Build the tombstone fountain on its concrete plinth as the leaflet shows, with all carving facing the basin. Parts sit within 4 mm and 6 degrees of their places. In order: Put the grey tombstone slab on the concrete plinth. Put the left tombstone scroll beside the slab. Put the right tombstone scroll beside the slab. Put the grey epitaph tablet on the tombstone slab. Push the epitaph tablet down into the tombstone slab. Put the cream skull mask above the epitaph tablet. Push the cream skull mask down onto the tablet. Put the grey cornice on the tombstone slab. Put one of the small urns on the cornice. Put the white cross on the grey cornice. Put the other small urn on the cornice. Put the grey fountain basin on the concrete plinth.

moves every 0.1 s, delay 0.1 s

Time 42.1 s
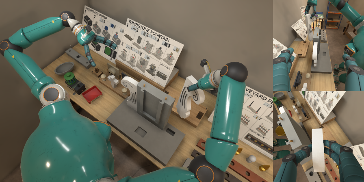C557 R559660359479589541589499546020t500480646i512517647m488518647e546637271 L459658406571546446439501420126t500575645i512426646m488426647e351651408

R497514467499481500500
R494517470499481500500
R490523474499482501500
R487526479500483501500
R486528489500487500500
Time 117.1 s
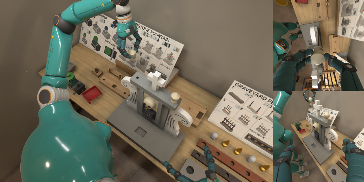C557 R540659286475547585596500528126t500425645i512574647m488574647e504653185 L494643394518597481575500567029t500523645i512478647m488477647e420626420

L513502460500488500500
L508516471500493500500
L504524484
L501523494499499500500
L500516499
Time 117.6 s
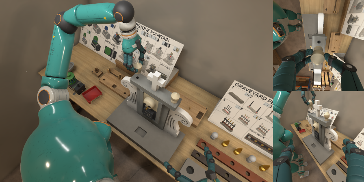C557 R540660286475547585596500528126t500425645i512574647m488574647e504653185 L498649379520597484563500577029t500523645i512478647m488477647e424622416

L500508500
L500503500
hold
hold
L500501501
L500502502500500501500
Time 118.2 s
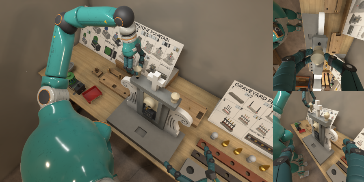C557 R540659286475547585596500528126t500425645i512574647m488574647e504653185 L498652379520596483563500578029t500523645i512478647m488477647e424623417

L500502503
L500503503500500502500
L500504502
L500505501
L500505501
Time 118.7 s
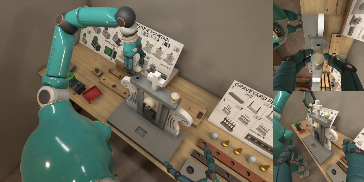C557 R540659286475547585596500528126t500425645i512574647m488574647e504653185 L499654380518597483563501578029t500523645i512478647m488477647e424624418

L500505500
L500506500
L500506500
L500506500
L499505500
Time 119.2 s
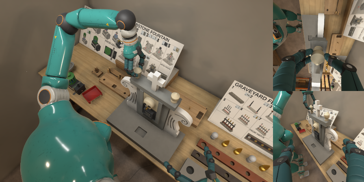C557 R540659286475547585596500528126t500425645i512574647m488574647e504653185 L499657380518597483563501578028t500523645i512478647m488477647e424625419

L499505500
L500505500
L500506500
L500506500
L500505500
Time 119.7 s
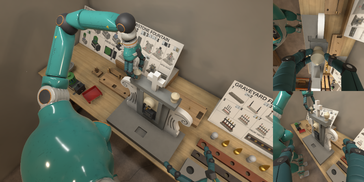C557 R540659286475547585596500528126t500425645i512574647m488574647e504653185 L498660380518597483563501578028t500523645i512478647m488477647e423626419

hold
hold
L500500500
hold
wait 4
L501500501t500495499i500504499m500504499
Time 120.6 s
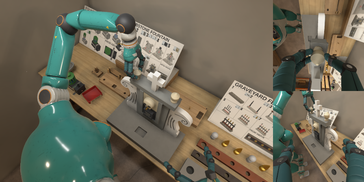C557 R540659286475547585596500528126t500425645i512574647m488574647e504653185 L498660380518597483563501578028t500522645i512478647m488477646e423626420

Lt500499500i500501500m500501500
L500499500t500501500i500499500m500499500
Lt500502500i500497500m500497500
Lt500503500i500496500m500496500
L500499500t500507500i500492500m500493500
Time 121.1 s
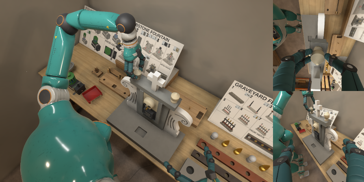C557 R540659286475547585596500528126t500425645i512574647m488574647e504653185 L498660380518597483563501578033t500525646i512476647m488474647e424626420

L500494501t500515500i500486500m500486500
L499486502t500521500i500479500m500479500
L497477504t500526500i500475500m500474500
L493472509t500527499i500473499m500473499
L483480522t500520499i500479499m500480499
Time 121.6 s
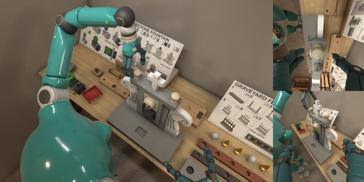C557 R540659286475547585596500528126t500425645i512574647m488574647e504653185 L497652382518597483563501578085t500551646i512450648m488449647e424625419

L474493536500499501500t500512499
L468506543500496500500t500506500m500496500
L467515543501492500500
L467520540502488500500t500501500e456514508
L467524538503485500500e456516506
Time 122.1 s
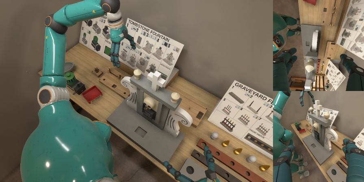C557 R540659286475547585596500528126t500425645i512574647m488574647e504653185 L483653401520597486556501583118t500568646i512434647m488433647e409629424

L468526536503484499500e456519504
L468528536502483498500
L468530536502483498500
L468530535502483498500
L469531534502483497500
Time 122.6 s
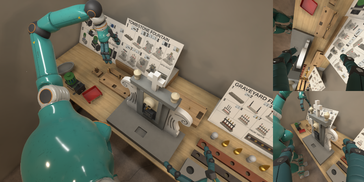C557 R540659286475547585596500528126t500425645i512574647m488574647e504653185 L466668422526597497528496596117t500568646i512434647m488433647e385640425

L469532534501483497500
L468532534501483497500
L469532534501483496500
L469532534501484496500
L469532535501484496500
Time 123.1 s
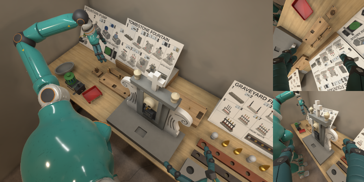C557 R540659286475547585596500528126t500425645i512574647m488574647e504653185 L450685441532595507496494600117t500568646i512434647m488433647e364650419

L470532535501484495500e475513483
L470531535501483494500e478513484
L470531536501483494500e482510485
L470531536500484494500e486506487
L471532535500485494500e490505490
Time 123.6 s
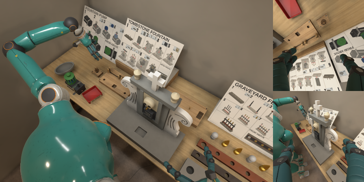C557 R540660286475547585596500528126t500425645i512574647m488574647e504653185 L435702460537591518466495594117t500568646i512434647m488433647e351656411

L473530534500486494500e492505493
L476528530500490496500
L481523525501494498500
L488520517
L494515510500499499500
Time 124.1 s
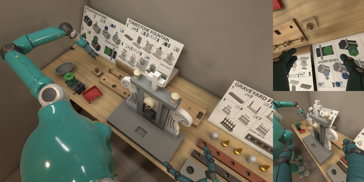C557 R540659286475547585596500528126t500425645i512574647m488574647e504653185 L423717477540588525449499586117t500568646i512434647m488433647e349658408

L497508505
hold
hold
hold
B499500504
B495499517
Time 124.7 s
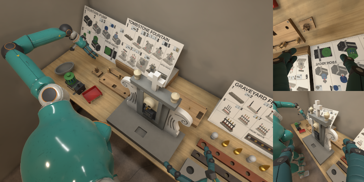C557 R540659286475547585596500528126t500425645i512574647m488574647e504653185 L422720479541588524449500586117t500568646i512434647m488433647e349657409

B489498535
B483497551
B480497561
B479496565
B480496563
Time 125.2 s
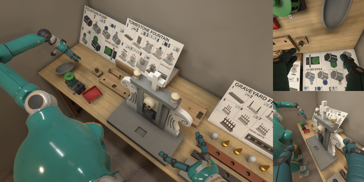C557 R535659299461547579590500544126t500425645i512574647m488574647e514653192 L387719469536588531435500576117t500568646i512434647m488433647e330657392

B482497555
B486498543
L500501500500500501500 B492499526
L501501501
hold
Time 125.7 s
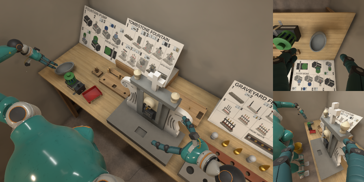C557 R529659310449547572582500558126t500425645i512574647m488574647e527653203 L355719454531588537424499565117t500568646i512434647m488433647e309657366

hold
hold
hold
hold
hold
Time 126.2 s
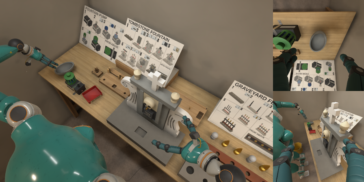C557 R529659310449547572582500557126t500425645i512574647m488574647e527653203 L356720455531588536424499565117t500568646i512434647m488433647e310657366

L505504504t500497500i500502500m500502500
L510509508t500497501
L510520508t500494501i500504501m500504501
L507531507500499499500t500499500i500501500m500501500
L505535507t500497501i500503501m500503501
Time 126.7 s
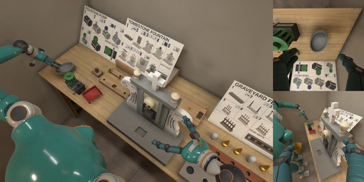C557 R529659310449547572582500557126t500425645i512574647m488574647e527653203 L360726458531588536424500565110t500563646i512436647m488436647e312656370

L503533508t500502500i500499500m500499500
L502526507t500497500i500503500m500503500
L501518505t500500499i500500499m500500499
L501509502t500496500i500503500m500503500
Lt500502499i500498499m500498499
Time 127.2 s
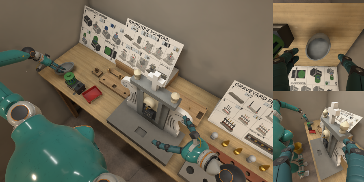C557 R529659310449547572582500557126t500425645i512574647m488574647e527653203 L361740461531588536424501565107t500562646i512438647m488438647e317655379

hold
hold
L501507502500500501500t500495500i500505500m500505500
L503515503
L504521504i500506500m500506500
L504522505500500501500t500498500i500505500m500505500
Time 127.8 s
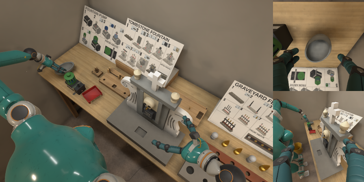C557 R529659310449547572582500557126t500425645i512574647m488574647e527653203 L362743462531588536424500565102t500560646i512441646m488441646e319655381

L503519504i500505500m500505500
L502514503t500498500i500506500m500506500
L500508501t500497500i500506500m500506500
Lt500497500i500506500m500506500
Lt500496500i500506500m500506500
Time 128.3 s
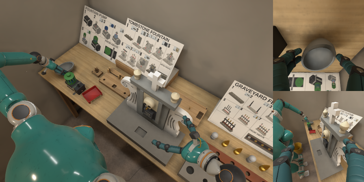C557 R529659310449547572582500557126t500425645i512574647m488574647e527653203 L364752464530588536424500565091t500556646i512449646m488448646e325655388

Lt500496500i500506500m500506500
Lt500496500i500505500m500506500
Lt500501500i500505500m500501500
Li500505500
Li500505500
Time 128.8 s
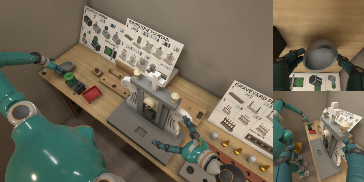C557 R529659310449547572582500557126t500425645i512574647m488574647e527653203 L364752464530588536424499565082t500554645i512457646m488453646e325655388

Li500505500
Li500505500
Li500501500
Lt500492500i500502500m500503500
Lt500488500i500504500m500506500
Lt500486500i500507499m500508500
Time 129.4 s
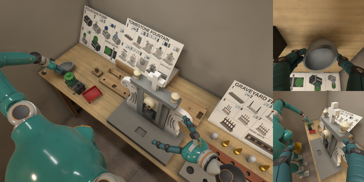C557 R529659310449547572582500557126t500425645i512574647m488574647e527653203 L364752464530588536424499565079t500553645i512461647m488453646e325655388

L501499500i500508499m500509500
L501493500t500490500
L501485500
L501476500500501500500
L503469499500502500500
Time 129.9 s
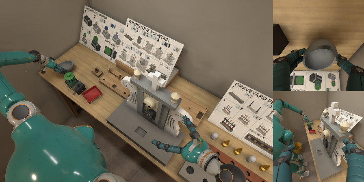C557 R529659310449547572582500557126t500425645i512574647m488574647e527653203 L364748464530588536424499565077t500551645i512461647m488453646e323655386

L506461497500504500500
L510456494500507499500e490495484
L516454490500510499500e491495485
L522455486499513500500e493498489
L529457483500514499500
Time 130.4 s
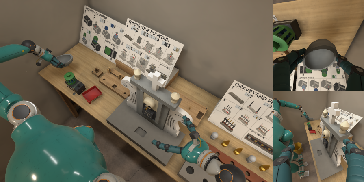C557 R529659310449547572582500557126t500425645i512574647m488574647e527653203 L369726460534588532433499574077t500551645i512461647m488453646e317653378

L533463479500514499500
L536470476500514500500
L539474474500514500500
L541479471499514499500
L541483469499514499500
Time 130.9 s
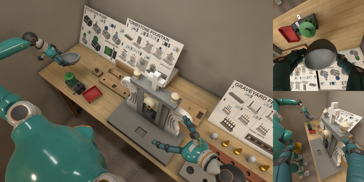C557 R529659310449547572582500557126t500425645i512574647m488574647e527653203 L388708447541588523454499589077t500551645i512461647m488453646e316652376

L542487469500514499500
L542491468500514499500
L542494467499514499500
L542496466499514500500
L542497466500514500500
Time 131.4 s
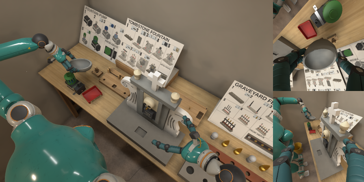C557 R529659310449547572582500557126t500425645i512574647m488574647e527653203 L410703428546588511478500598077t500551645i512461647m488453646e320650380

L542499466500514499500
L541502465500513499500
L540504465500514499500
L540505465499514499500e527493521
L540505464499514500500
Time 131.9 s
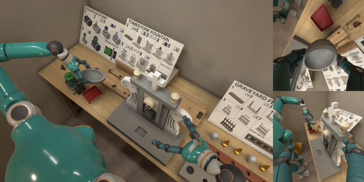C557 R529659310449547572582500557126t500425645i512574647m488574647e527653203 L431704409547588499504499600077t500551645i512461647m488453646e330648390

L539506464500514500500
L538509464500514499500
L539509464500513499500
L538510463500513499500e545494519
L538511463500513499500e548494516
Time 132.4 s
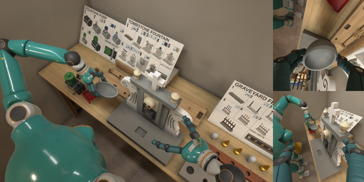C557 R529659310449547572582500557126t500425645i512574647m488574647e527653203 L452708389545588487529499596077t500551645i512461647m488453646e350645402

L537512464500511500500
L537514464500508500500
L537513464500505499500
L536515464
L536516464e557500498
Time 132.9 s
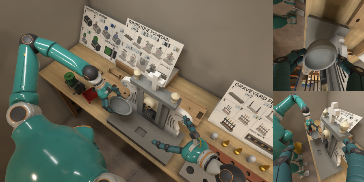C557 R529659310449547572582500557126t500425645i512574647m488574647e527653203 L472715368543588480543499590077t500551645i512461647m488453646e378644409

L536518464e557500494
L536519465e556504491
L534521468500501500500e553510489
L532522473e547513488
L526522481500500499500e537514489
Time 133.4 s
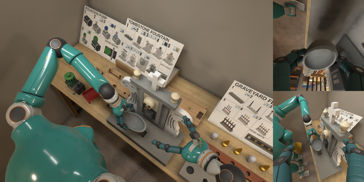C557 R529659310449547572582500557126t500425645i512574647m488574647e527653203 L491726350542588479544500590077t500551645i512461647m488453646e409646405

L520522488
L512518497
L506514503
L502508504
hold
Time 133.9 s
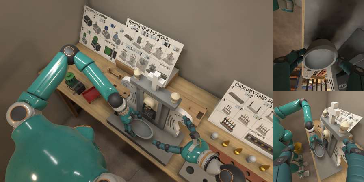C557 R529659310449547572582500557126t500425645i512574647m488574647e527653203 L499736346543588479544500590077t500551645i512461647m488453646e421653401

hold
hold
L499500501
L499502502500500499500
L499503502500499498500
L499503502
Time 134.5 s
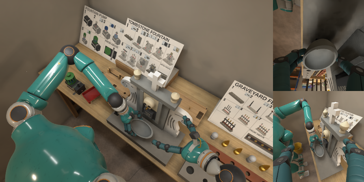C557 R529659310449547572582500557126t500425645i512574647m488574647e527653203 L499737347544587480544499590077t500551645i512461647m488453646e421654402

L499503502500499499500
L500504501
L500504500
L500505500
L500505500
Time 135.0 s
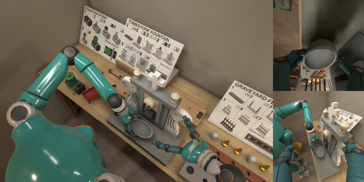C557 R529659310449547572582500557126t500425645i512574647m488574647e527653203 L498739347545587480542499591077t500551645i512461647m488453646e420656403

L500505500
L500504500
L499504500
L500504500
L500505500
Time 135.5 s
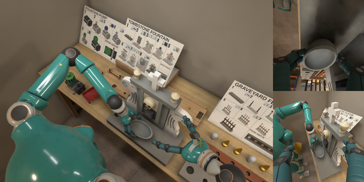C557 R529659310449547572582500557126t500425645i512574647m488574647e527653203 L498741347545587480542499591077t500551645i512461647m488453646e421658403

L500504500e501500499
hold
hold
hold
hold
Lt500495500i500504499m500505500
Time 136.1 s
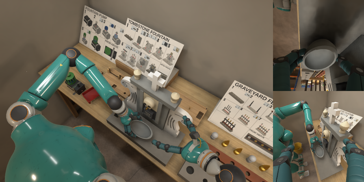C557 R529660310449547572582500557126t500425645i512574647m488574647e527653203 L498742347546587480542499591077t500551645i512461646m488453646e421659402

L500500500t500500501i500500501m500500501
Lt500501500i500498500m500498500
Lt500502500i500497500m500497500
Lt500503500i500496500m500496500
L499499500t500507500i500488500m500493500
L496496502t500509500i500483500m500490500
L491491504t500505500m500493500
L485485507t500501500
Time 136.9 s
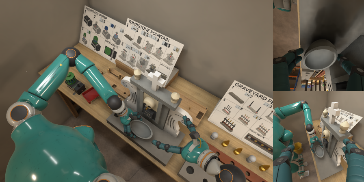C557 R529659310449547572582500557126t500425645i512574647m488574647e527653203 L498742348546587480542499591096t500559646i512449647m488445647e420658403

L481479509
L476472511e470476506
L472467511e464472505
L468466503e463473503
L466468493e467476500
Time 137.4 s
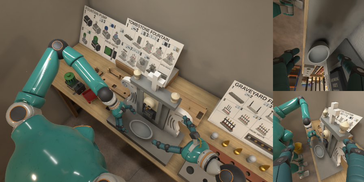C557 R529659310449547572582500557126t500425645i512574647m488574647e527653203 L487729353546587480542498591102t500560646i512442647m488441647e406648406

L471472488e474480498
L477478487e481484497
L483485488e488488497
L488492492e492492498
L494497496
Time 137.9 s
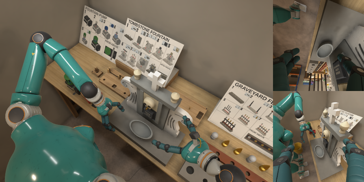C557 R529659310449547572582500557126t500425645i512574647m488574647e527653203 L472716348546587481542498591102t500560646i512441647m488441647e393638406

L498499499499500500500
hold
hold
hold
hold
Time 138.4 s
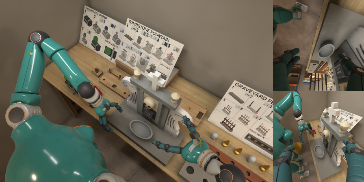C557 R529659310449547572582500557126t500425645i512574647m488574647e527653203 L470715347546587480542499591102t500560646i512441647m488441647e392638406

hold
hold
hold
hold
hold
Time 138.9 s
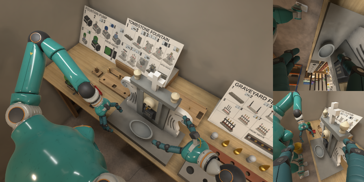C557 R529659310449547572582500557126t500425645i512574647m488574647e527653203 L470715347546587480542499591102t500560646i512441647m488441647e392638406

hold
hold
hold
hold
hold
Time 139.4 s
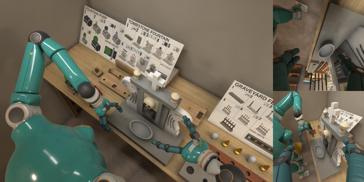C557 R529659310449547572582500557126t500425645i512574647m488574647e527653203 L470715347546587480542499591102t500560646i512441647m488441647e392638406

done
